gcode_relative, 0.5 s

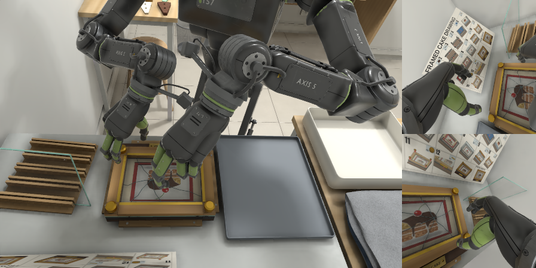R 492 -73 916, -4 -7 -100, 96 -29 -2, 73, tips 15 3 124, 24 89 126, 6 92 125, -10 40 66, -21 39 60. L 558 95 1030, 0 0 -100, -92 39 0, 73, tips 15 -3 124, 24 -89 126, 6 -92 125, -10 -40 66, -21 -39 60. Base. Camera 828 209 1452, -64 -20 -75, -39 92 9

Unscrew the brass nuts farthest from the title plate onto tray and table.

T1 G91 G1 X29.3 Y6.0 Z-8.3 A-4.9 B0.9 C-12.2 S35.7
T1 M100 (thumb) 0.5 14.9 -0.8
T1 M100 (index) -0.9 -11.6 -0.6
T1 M100 (middle) 0.1 -12.4 -0.9
T1 M100 (ring) 0.2 0.0 -1.2
T2 G91 G1 X-32.9 Y60.5 Z-82.9 A-0.4 B-0.3 C-24.9 S35.6
T2 M100 (thumb) 0.5 -14.9 -0.8
T2 M100 (index) -0.9 11.6 -0.6
T2 M100 (middle) 0.0 12.4 -0.9
T2 M100 (little) -0.4 -0.5 -0.9
